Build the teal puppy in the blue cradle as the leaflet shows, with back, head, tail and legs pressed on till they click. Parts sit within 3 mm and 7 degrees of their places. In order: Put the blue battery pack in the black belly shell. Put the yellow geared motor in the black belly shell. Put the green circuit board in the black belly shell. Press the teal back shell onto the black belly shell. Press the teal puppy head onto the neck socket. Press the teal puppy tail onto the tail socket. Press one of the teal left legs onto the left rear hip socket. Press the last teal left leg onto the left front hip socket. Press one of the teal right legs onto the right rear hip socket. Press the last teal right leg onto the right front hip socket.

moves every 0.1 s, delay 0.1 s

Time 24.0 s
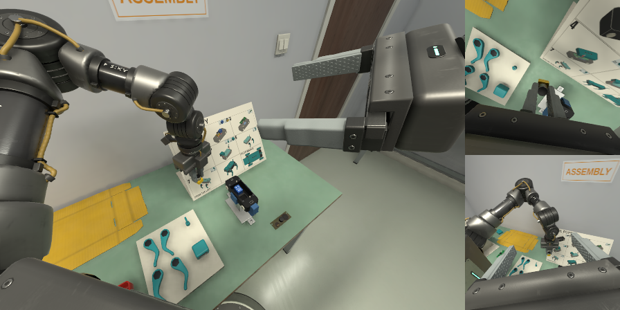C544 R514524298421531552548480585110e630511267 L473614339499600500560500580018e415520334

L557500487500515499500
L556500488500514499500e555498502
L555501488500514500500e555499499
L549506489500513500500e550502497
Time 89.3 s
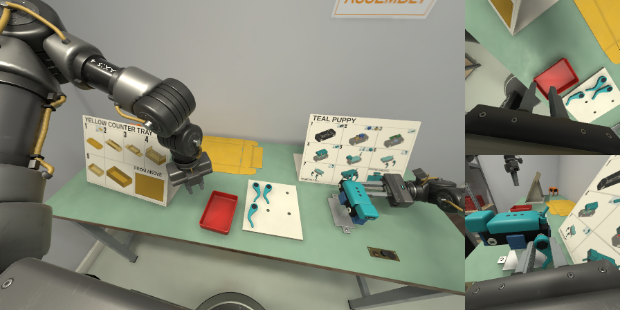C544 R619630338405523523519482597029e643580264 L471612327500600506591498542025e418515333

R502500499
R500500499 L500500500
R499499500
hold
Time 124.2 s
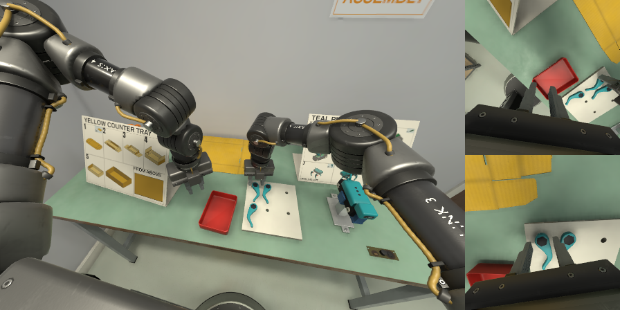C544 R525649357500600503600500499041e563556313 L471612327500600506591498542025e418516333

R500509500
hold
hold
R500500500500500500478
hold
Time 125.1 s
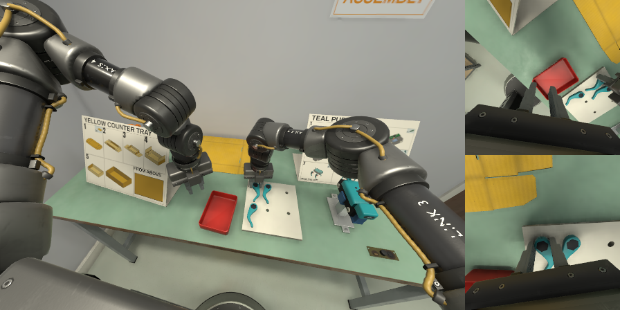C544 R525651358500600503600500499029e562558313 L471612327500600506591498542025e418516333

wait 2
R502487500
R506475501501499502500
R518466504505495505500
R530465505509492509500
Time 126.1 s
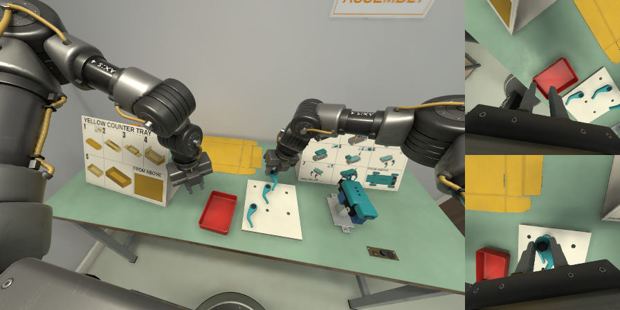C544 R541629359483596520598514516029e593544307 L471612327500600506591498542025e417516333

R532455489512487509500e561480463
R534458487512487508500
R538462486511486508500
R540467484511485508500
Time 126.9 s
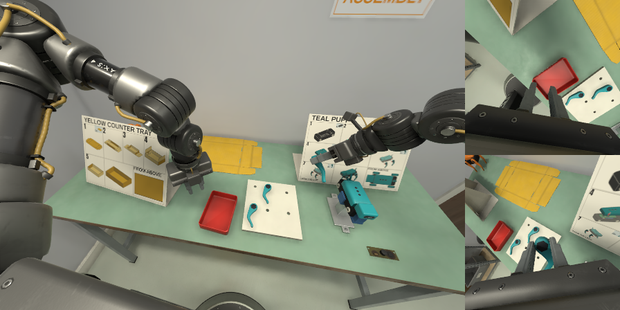C544 R572600346451579538579521558029e639538271 L471612327500600506591498542025e417516333

R551493482513487509500e529517448
R551495481513487509500e523514451
R550496480513488509500
R549498479513488509500
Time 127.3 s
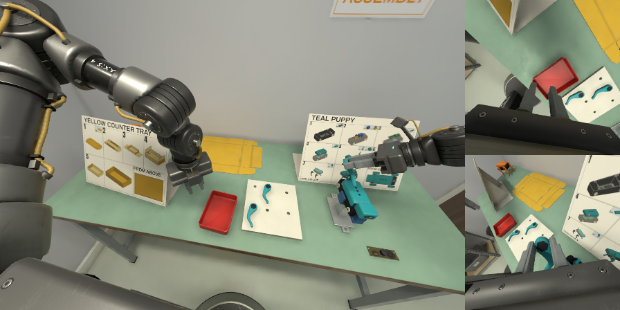C544 R593597339435564540564518575029e651544250 L471612327500600506591498542025e417515333

R547500479513489510500
R544502478513489510500
R540506477514489511500
R536511476514489511500
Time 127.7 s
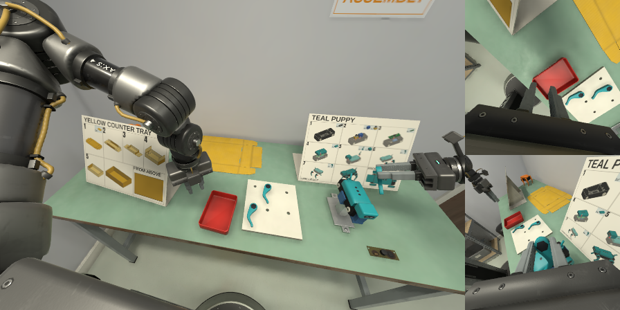C544 R612597329421547540549510586029e655551236 L471612327500600506591498542025e417515333

R529520476513489511500
R522527477513489511500
R513536480512489512500
R506544482512489512500
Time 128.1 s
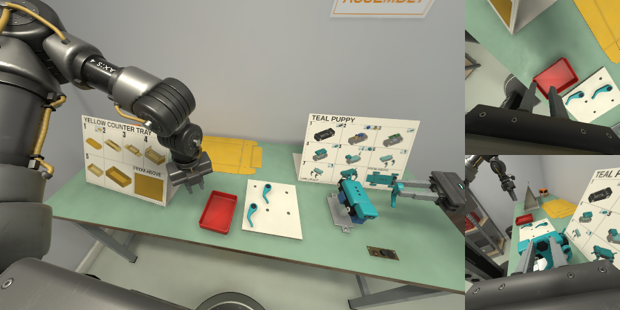C544 R623608319408524532533497594029e656562234 L471612327500600506591498542025e417515333

R498547485512489512500
R492544489511489512500
R484535494509489510500
R479525497508491508500
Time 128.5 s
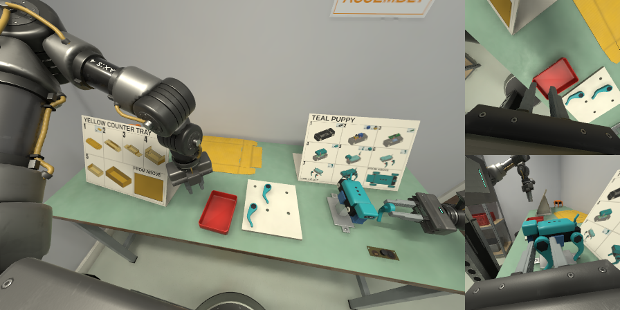C544 R622624314403506521520488597029e653576240 L471612327500600506591498542025e417515333

R482512500505495505500
R489504500
R495500500
R498500500
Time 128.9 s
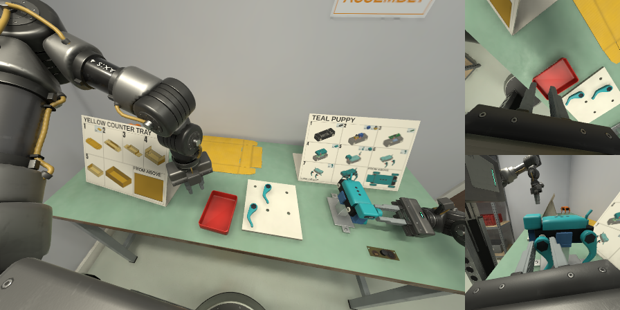C544 R616629314401499515515483597029e649585245 L471612327500600506591498542025e417515333

hold
hold
hold
hold
hold
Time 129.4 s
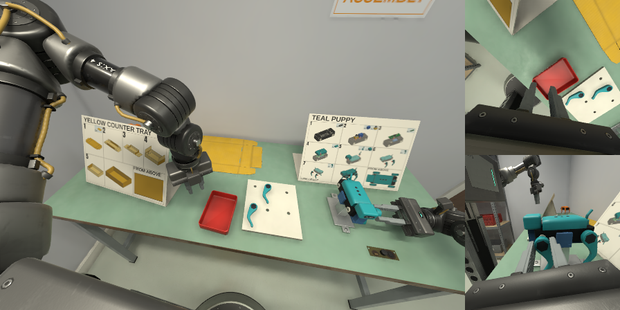C544 R616629314401500515515483597029e649584245 L471612327500600506591498542025e417515333

R495500501501500500500
R491500501502500500500
R490500501
R492499501
R493500501
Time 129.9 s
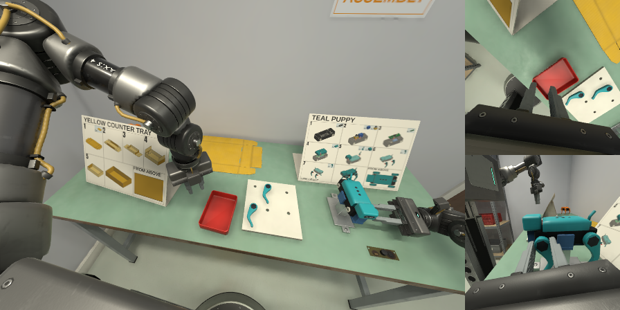C544 R613629314401499515515481597029e649585245 L471612327500600506591498542025e417515333

R493500501
R493500501
R493500501
R494500501
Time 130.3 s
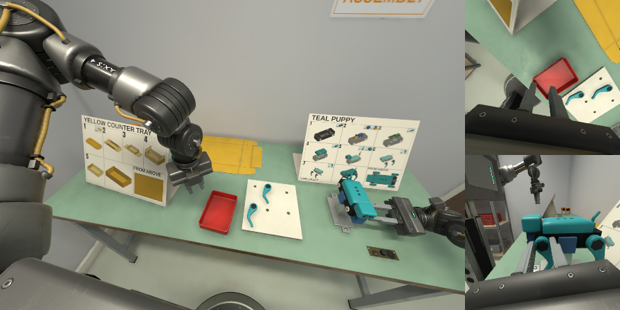C544 R610629315401499515515481597029e649584244 L471612327500600506591498542025e417515333

hold
hold
R500500500
R503500499
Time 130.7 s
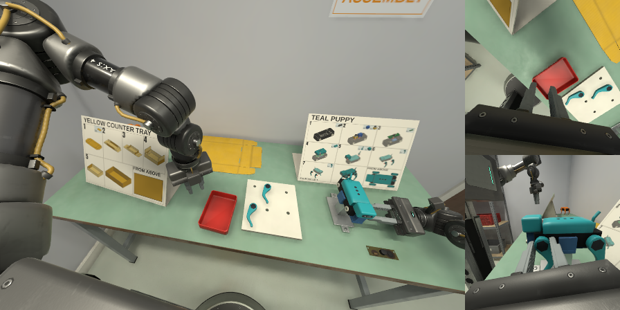C544 R610629315401499516516481597029e649584244 L471612327500600506591498542025e417515333

R504500499
hold
hold
R500500499
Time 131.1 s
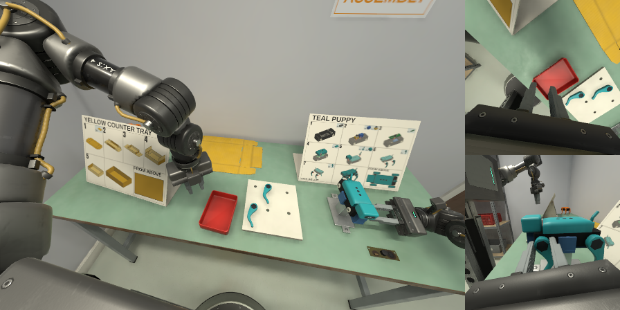C544 R611629314401499515515481597029e650585244 L471612327500600506591498542025e418515333

R498500500500500500514
R498500500500500500509
hold
hold
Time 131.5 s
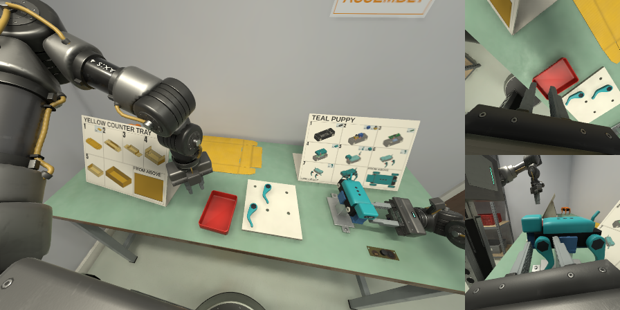C544 R610629314401499515515481597042e649585244 L471612327500600506591498542025e417515333

hold
hold
hold
hold
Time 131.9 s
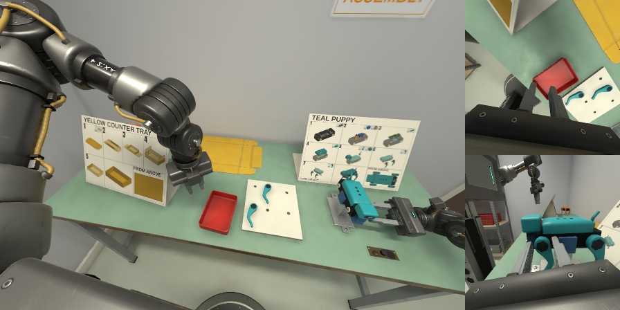C544 R610629314401499515515481597038e649585244 L471612327500600506591498542025e417515333

R511499498 L510505501498505500503
R523496496499501500500 L521511504497510500508
R531486494496505499500 L532516506495514500500
R532476492494509499500 L538518506494516500511
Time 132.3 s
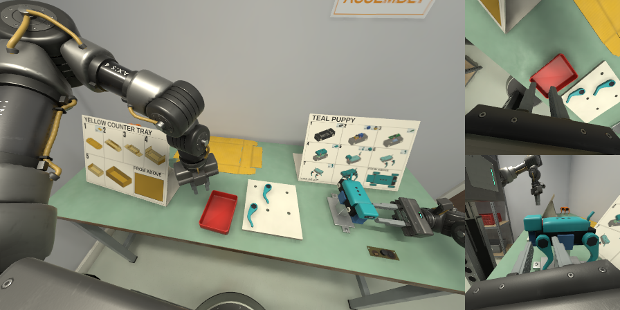C544 R616628313401500517516482597038e650584244 L477615327500600503594499534033e421517335

R532468490492511499500 L539518505494517500500e539514510
R531466490491511498500 L538518504495517500505
R531466490491512498500 L538519506495518500500
R529469491492511498500 L538520506494518500504
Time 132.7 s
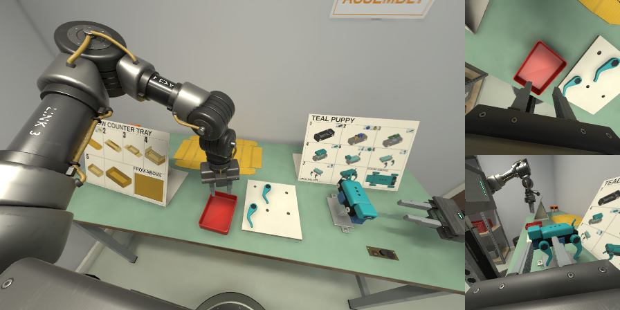C544 R629615310405505531531493595038e654576232 L492622330499600494599501511042e436524339

R525474492493509499500 L538519507494517500500
R519480494495507499500 L538519506494517500505
R510489497 L538519506494517500500
R503496499 L537519506495517500503
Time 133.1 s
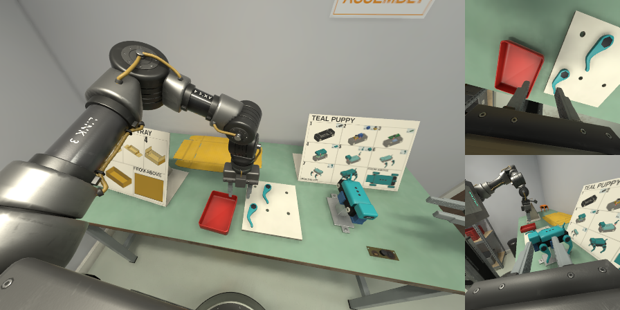C544 R638606306410510542542500591038e657568221 L508630332496599486599502486051e453531340

L533519506495515500500
L528519505496513499500
L517515503498508499500
L506509501
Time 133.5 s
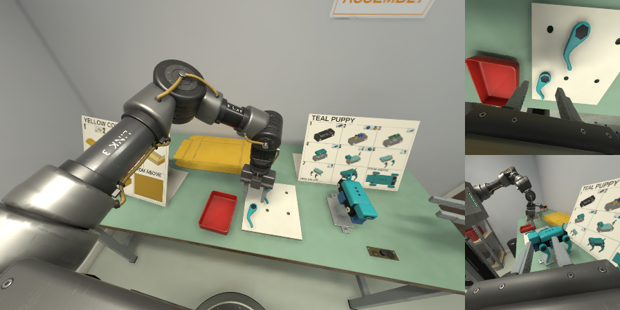C544 R639606306410510542542501591038e656568220 L520638334493598480594500466054e470539336

L500505500
R499499500 L499502500500500500500
hold
hold
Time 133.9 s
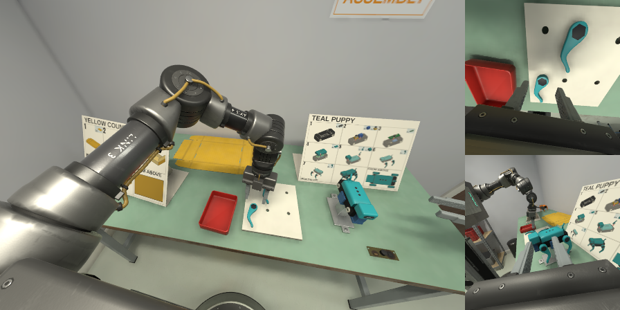C544 R639605306410510542542500591038e657568220 L521640334492598480594500465054e473541336

hold
hold
hold
hold
